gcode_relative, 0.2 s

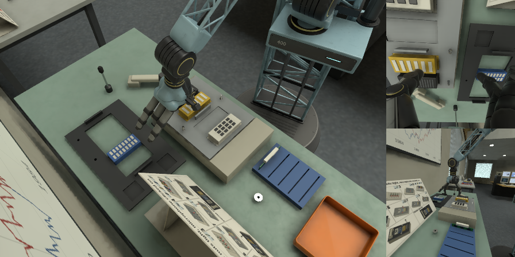R 666 -262 135, -2 -14 -99, 96 -26 1, 127, tips 0 -76 176, 30 124 157, 0 74 179, -30 124 157. Base. Camera 1115 100 899, -46 -30 -84, -50 87 -3

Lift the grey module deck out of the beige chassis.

G91 G1 X-37.9 Y30.8 Z1.7 A-1.5 B0.7 C-0.1 S127.6
